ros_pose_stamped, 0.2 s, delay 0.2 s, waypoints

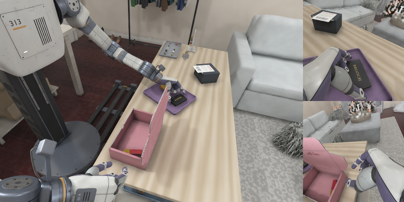R 626 -216 180, -11 78 -62, 99 14 0, 18, tips 15 24 125, 15 70 126, 6 44 74, -10 40 66, -21 39 60. L 633 325 30, 63 -30 -72, -43 -90 1, 70, tips 15 11 123, 15 -105 124, 6 -43 74, -10 -41 66, -22 -39 59. Base. Camera 786 -385 638, -29 68 -68, 90 44 6
right_pose: {position: {x: 0.6259, y: -0.2163, z: 0.1796}, orientation: {x: -0.590, y: -0.680, z: -0.286, w: 0.329}}
right_gripper: {position: 0.0175}
right_thumb: {thumb_x: 0.0152, thumb_y: 0.0243, thumb_z: 0.1246}
right_index: {index_x: 0.0149, index_y: 0.0698, index_z: 0.1257}
right_middle: {middle_x: 0.0059, middle_y: 0.0438, middle_z: 0.0738}
right_ring: {ring_x: -0.0101, ring_y: 0.0402, ring_z: 0.0664}
right_little: {little_x: -0.0213, little_y: 0.0391, little_z: 0.0601}
left_pose: {position: {x: 0.6326, y: 0.3255, z: 0.0301}, orientation: {x: 0.904, y: -0.202, z: 0.367, w: 0.085}}
left_gripper: {position: 0.0702}
left_thumb: {thumb_x: 0.0151, thumb_y: 0.0110, thumb_z: 0.1232}
left_index: {index_x: 0.0153, index_y: -0.1050, index_z: 0.1239}
left_middle: {middle_x: 0.0060, middle_y: -0.0435, middle_z: 0.0739}
left_ring: {ring_x: -0.0102, ring_y: -0.0406, ring_z: 0.0658}
left_little: {little_x: -0.0218, little_y: -0.0393, little_z: 0.0593}
base: {forward: 0.0000, left: 0.0000, turn_left: 0.000}

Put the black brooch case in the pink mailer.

right_pose: {position: {x: 0.6253, y: -0.2159, z: 0.1799}, orientation: {x: -0.591, y: -0.680, z: -0.285, w: 0.328}}
right_gripper: {position: 0.0174}
right_thumb: {thumb_x: 0.0152, thumb_y: 0.0248, thumb_z: 0.1246}
right_index: {index_x: 0.0146, index_y: 0.0697, index_z: 0.1257}
right_middle: {middle_x: 0.0059, middle_y: 0.0439, middle_z: 0.0739}
right_ring: {ring_x: -0.0102, ring_y: 0.0402, ring_z: 0.0662}
right_little: {little_x: -0.0213, little_y: 0.0387, little_z: 0.0604}
left_pose: {position: {x: 0.6380, y: 0.3237, z: 0.0221}, orientation: {x: 0.904, y: -0.202, z: 0.367, w: 0.084}}
left_gripper: {position: 0.0457}
left_thumb: {thumb_x: 0.0153, thumb_y: -0.0007, thumb_z: 0.1253}
left_index: {index_x: 0.0153, index_y: -0.0926, index_z: 0.1266}
left_middle: {middle_x: 0.0060, middle_y: -0.0434, middle_z: 0.0732}
left_ring: {ring_x: -0.0102, ring_y: -0.0406, ring_z: 0.0652}
left_little: {little_x: -0.0208, little_y: -0.0393, little_z: 0.0583}
base: {forward: 0.0001, left: -0.0003, turn_left: 0.000}
